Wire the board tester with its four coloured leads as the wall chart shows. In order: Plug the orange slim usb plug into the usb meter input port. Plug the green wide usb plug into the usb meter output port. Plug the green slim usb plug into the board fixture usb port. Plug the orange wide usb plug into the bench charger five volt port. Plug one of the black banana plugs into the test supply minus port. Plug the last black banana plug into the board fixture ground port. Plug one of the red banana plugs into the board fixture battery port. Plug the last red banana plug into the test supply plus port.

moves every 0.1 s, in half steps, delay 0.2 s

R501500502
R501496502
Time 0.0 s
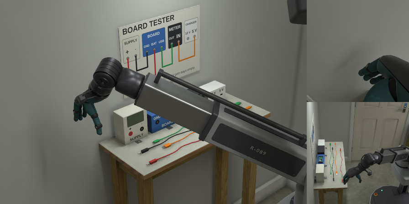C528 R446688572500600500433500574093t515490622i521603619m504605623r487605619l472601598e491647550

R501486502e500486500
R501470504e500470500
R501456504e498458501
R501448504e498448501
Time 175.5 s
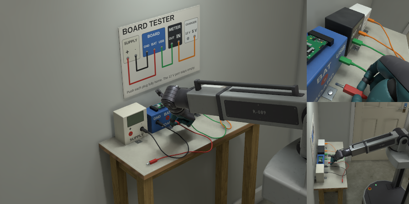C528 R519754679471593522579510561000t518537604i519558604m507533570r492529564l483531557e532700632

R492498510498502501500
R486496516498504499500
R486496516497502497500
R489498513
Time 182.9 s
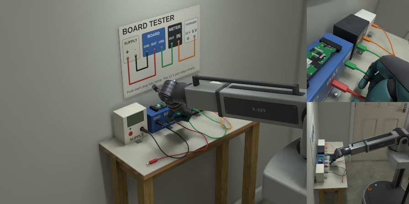C528 R515747677470594518572510568006t517530604i518566605m507536586r492531578l481533570e532694630

R480494470500460500500
R480494470502460501500
R482496472502460501500
R482496472502460501500
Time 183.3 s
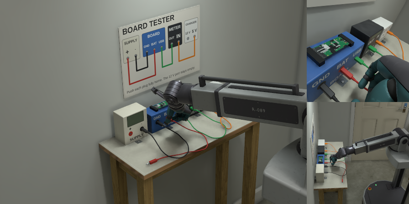C528 R511746670467594510551509586006t517530604i518566605m507536586r492531578l481533570e537693624

R482496470500462500500
R483496469500462500500
R483498469502460501500
R485500469502460501500
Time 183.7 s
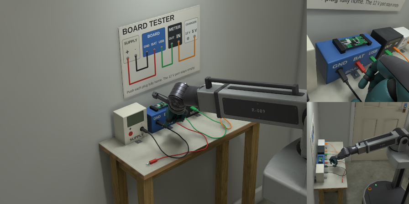C528 R507745663465594501525508597006t517530604i518566605m507536586r492531578l481533570e541692620

R485502469500462500500
R485504469500462500500
R487504466501460502500
R489504466501460502500
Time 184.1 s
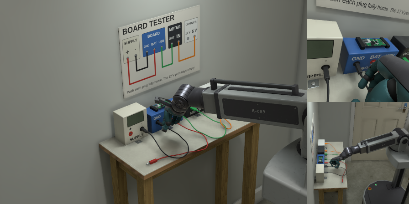C528 R503745656466594493496506600006t517530604i518566605m507536586r492531578l481533570e545693617

R489506466500460500500
R488510464500462500500
R490512463500462500500
R492512463501460502500
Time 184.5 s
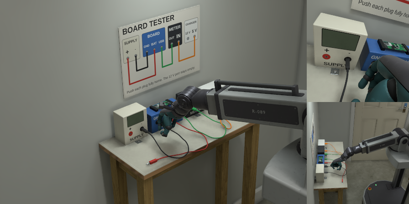C528 R501746648470594485468505595006t517530604i518566605m507536586r492531578l481533570e548694615

R492510463501460502500
R492512461500460500500
R490514461500460500500
R490516461500462500500
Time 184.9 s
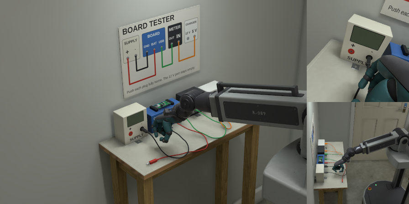C528 R499748639475594478443504582006t517530604i518566605m507536586r492531578l481533570e550696615

R490522461500464500500
R491528465500470500500
R491536473498478501500
R491538482498488501500
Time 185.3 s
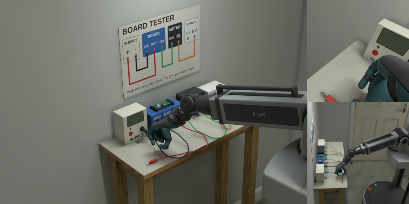C528 R497752631482595473423503564006t517530604i518566605m507536586r492531578l481533570e549699614

R495526491
R499510498
hold
hold
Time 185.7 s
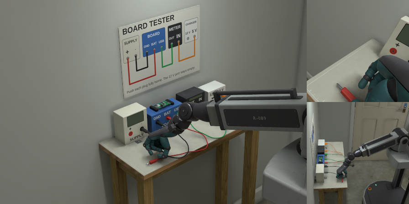C528 R496758627484595472418503558006t517530604i518566605m507536586r492531578l481533570e548704614

hold
R498502501500506500500
R497506497500510500500
R496510493500514500500
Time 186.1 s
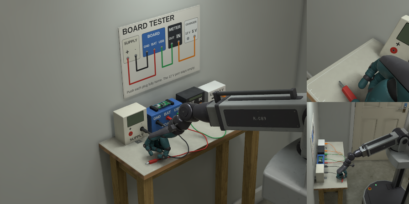C528 R496758627483594472419503558006t517530604i518566605m507536586r492531578l481533570e548704613

R494512493500514500500
R497514497500510500500
R500516500500506500500
R500516500
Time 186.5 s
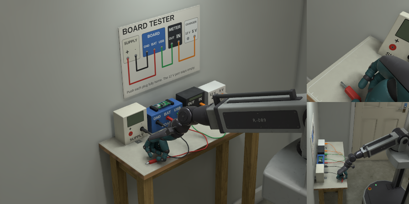C528 R495760626481594473424503565006t517530604i518566605m507536586r492531578l481533570e547706610

R498514501
R499508502
hold
hold
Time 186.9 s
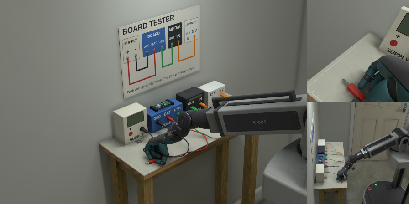C528 R495763625480595474426503567006t517530604i518565604m507536586r492531578l481533570e547707609

R502506499t500504500i500498501
Rt500505500i500496501
R502504499498500499500i500496500
R500504500t500503500i500496500
Rt500502500i501496500
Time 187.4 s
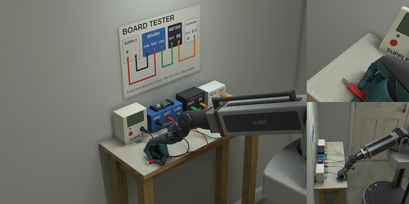C528 R495763625480594474426503567001t518533604i518562604m507536586r492531578l481533570e547707609

Rt500502500i501496500
Rt500500499i500499500
Rt500505497i500495497m500499498r500499497l501499498
Rt500509496i501491495m500498496r500499496l502499496
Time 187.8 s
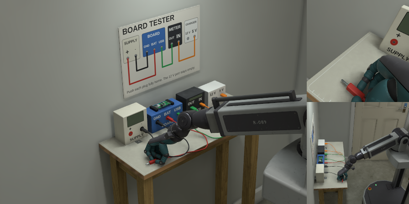C528 R495763625481594473426504567000t518534604i519559604m507536586r492531578l481533570e547707609

Rt501510496i502491495m500498496r500499496
Ri502491495m500498496r500499496l502500496
Rt501509496m500498496r500499496l502499496
Rt501509496m500499496r500499496
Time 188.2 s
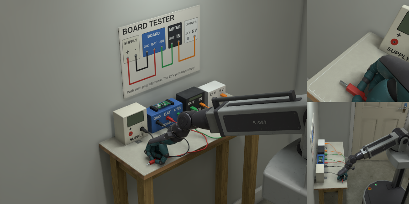C528 R495763625481594473426504567000t518536603i519557603m507534582r492530574l483532566e547708609

Ri501491495m500499496r500499496l501499496
Rt501509495m500499496r500499496l500499496
Rm500499496r500499496
R499494502m500499496r500499496l500500498
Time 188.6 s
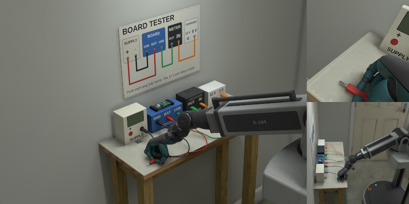C528 R495763625481594473426504567000t518537603i519558603m507532577r492529570l484530561e547707609

R499486502m500499496r500499496l501501498
R501478502t501508496m500500497r500500496
R501476502500502500500t501505497i501494497m500500497l500501499
R500480506500508500500t501504498i501495498m500501498
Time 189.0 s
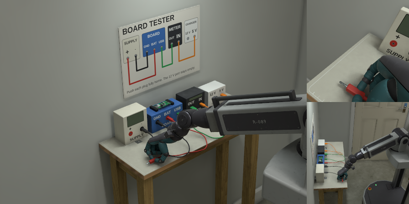C528 R495761625481594473426504567000t517537604i519558603m507531573r492528566l484531558e547705609

R496486509500514500500
R495490512499524502500r500501498
R493492514499530502500l501500501
R494494516498536501500
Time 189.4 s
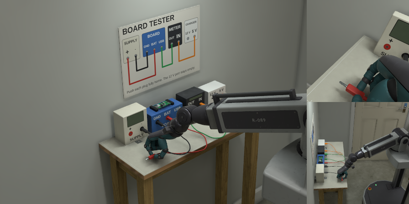C528 R494757626478594475433503574000t518537604i519558604m507532571r492528565l483531557e546703607

R493496519498538501500i501494496
R493496519498540501500
R492496517498540501500t500506497i501493496
R492498517498540501500i502492496
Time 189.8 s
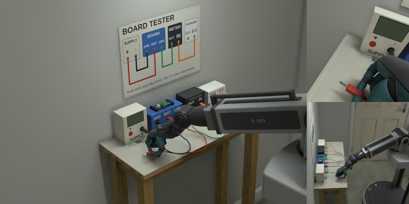C528 R492756630471594481455504589000t518537604i519558604m507532571r492529565l483531557e543702604

R493498519499540502500t501508496i502491495m500500499
R492496517499538502500t502509495r499500498
R492496517498540501500t502510495i501490494
R492496517498540501500
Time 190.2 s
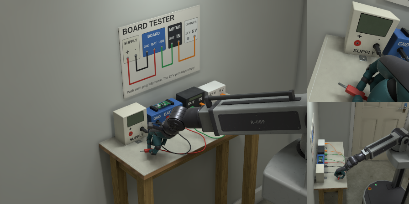C528 R490755633465593489482505598000t517537604i520558604m507532570r492529565l483531557e538701601

R493498519498540501500
R493498519498540501500t502510494
R490498517498538501500
R492496517498538501500
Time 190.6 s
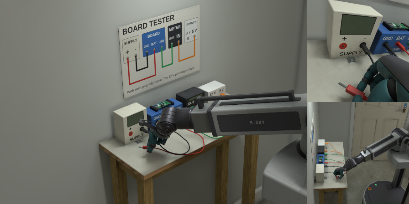C528 R489755637463593498511507599000t517537604i519557604m507532570r492529565l483531557e530701600

R492496517498540501500
R490496517498540501500
R488498518498540501500
R489498520498538501500
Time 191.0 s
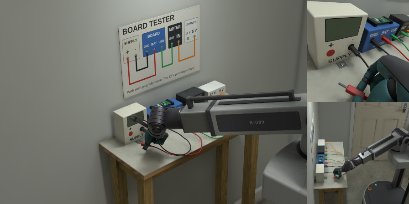C528 R487754640463592508539508592000t517537604i519557604m507532570r492529565l483531557e520700600

R487498522498536501500
R486498525498532501500
R484500525498528501500t502509495
R484502525500520500500t502508496i502492495l501500500
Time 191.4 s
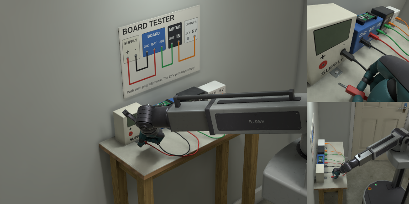C528 R484753645465592516561509578000t517537604i519557604m507532570r492529565l483531557e510700604

R484502525500512500500t501505498i501494497
R490500517t501504498l500500501
R496500507i500495497m500500501
hold
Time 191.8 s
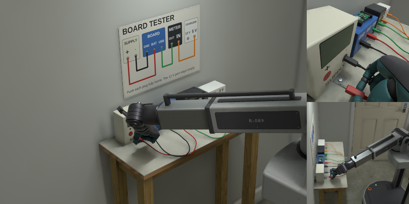C528 R481754649467592520569510572000t517537604i519558604m507532570r492529564l483531556e504701608

hold
R496500507498506499500
R489498513496510499500
R485496514496510499500
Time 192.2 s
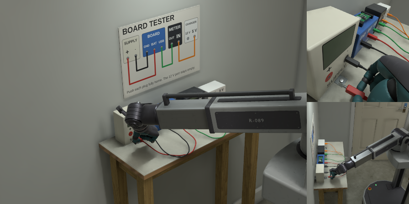C528 R481754650467593520570510570000t517537604i519558604m507532571r492529564l483531557e503701608

R487498514497508497500
R490498511498506499500
R494498510
R496498507500502500500
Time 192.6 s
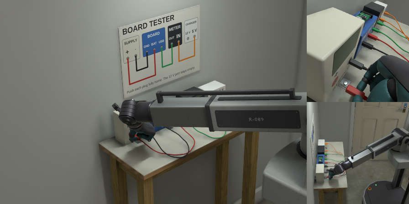C528 R478753652470593519575510566000t517537604i519558604m507532571r492529564l483531557e497700612

R496500507
R494500508
R496500509
hold
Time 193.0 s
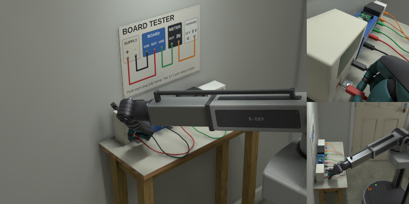C528 R477753653470593520575510565000t517537604i519558604m507532571r492529564l483531557e496700613

hold
Rt502505497i502493496
Ri501494497
R499500502i501493496m500500501r500501499l501500502
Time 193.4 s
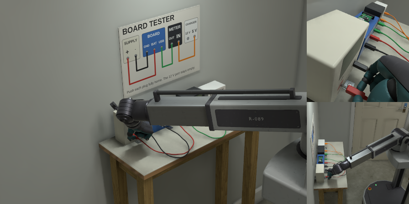C528 R477753654470593520575510565000t516537604i519558604m507532571r492529564l483531557e496700613

R497500505t502510495i502489493m500501502r500501500
R495500505t503515491i504485489
R494500508t503518488i504482486m500501500r500500499l501500501
R492500510t504520486i505481485m500500499r500500498l501500500
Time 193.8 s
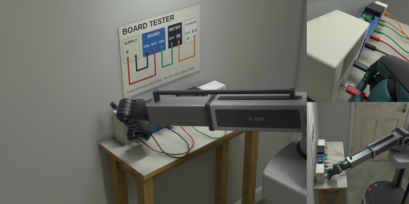C528 R476753654470593520575510565000t516537604i519557604m507533572r492529565l483531558e495700614

R491500513t505522485i505480484m500500498
R491502513
R491502513
R490502515
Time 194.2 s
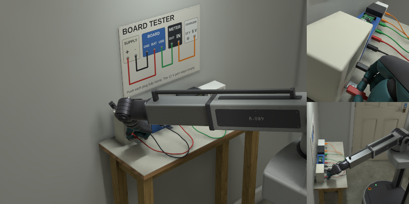C528 R475753655470593520575510565000t516537604i519557603m507533570r492529565l483531557e494700615

hold
hold
hold
hold
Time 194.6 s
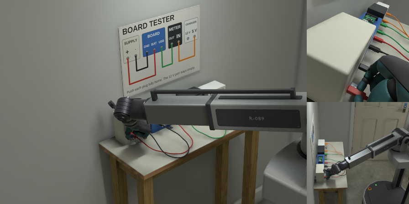C528 R474753656470593520575510565000t516537604i519557603m507533570r492529565l483531557e493700616

R501500502t502512493i502489493r500500499
R503502497t500499500i500499500r500500501l501500500
R504502499i500501500r499500500l499500500
R502500499r500500499l499500500
Rt499499499i499501499r500500499l500500501
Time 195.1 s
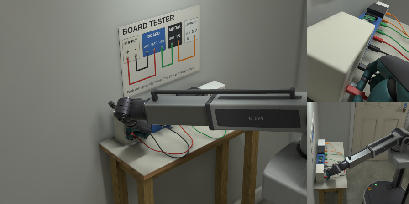C528 R475753656470593520575510565000t516536604i520558604m507533570r492529565l483531557e494700615

R502500499i499501500l501500500
R507502496t500496499i499503500
R511502489t500496500
R513502486t500497500m500500501r500500501l500500501
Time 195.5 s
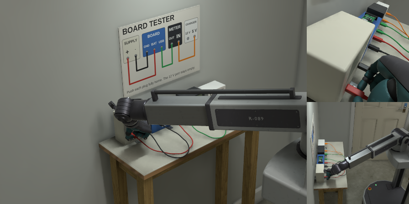C528 R475754655470593520575510565000t516534603i519560604m507533570r492529565l483531557e494700615

R511502489t501500501i500501501m500502505r499500503l500500502
R509500494m500501510r499499506l500501509
R504500499m500500510r499501509l500500506
Rm499502509l500501509
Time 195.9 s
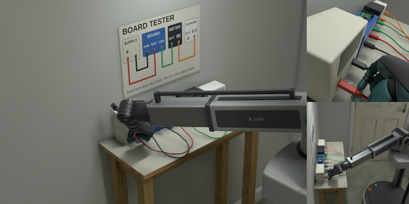C528 R477754652470593520575510565001t516532604i518563605m507534575r492529568l482531560e497700612

Rt501500500m499502507r500502505
Rt501502500i500498500m499503506r500502504l500502506
R499498504t501505500i501495499l500501504
hold
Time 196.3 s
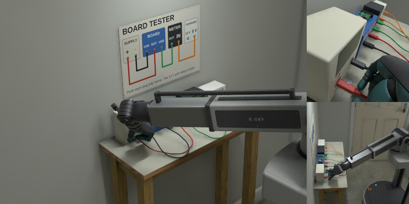C528 R477754652470593520575510565001t517533604i518563605m506536585r492531577l482532568e496700612

R499498504i501495499
Ri500495499
Rt500502499i500498499
Rt500502500i500501500
